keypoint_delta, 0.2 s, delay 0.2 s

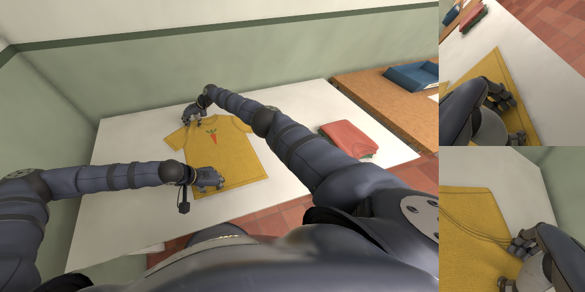R -141 583 545, 0 100 0, -99 0 12, 40, tips 15 20 124, 21 74 125, 4 76 125, -12 73 122, -28 75 109. L -35 582 193, 0 100 0, -96 0 -28, 40, tips 15 -20 124, 21 -75 125, 4 -76 125, -12 -72 122, -28 -74 109. Base. Head -13 55. Camera 598, 0 82 57, 100 0 0

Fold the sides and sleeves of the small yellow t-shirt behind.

R500504501477500502523500497t500514498i500490499m500493500r500493500l500493500 L499504501520499505480500493t501488498i500509499m500506499r500504500l500504500 B500500500
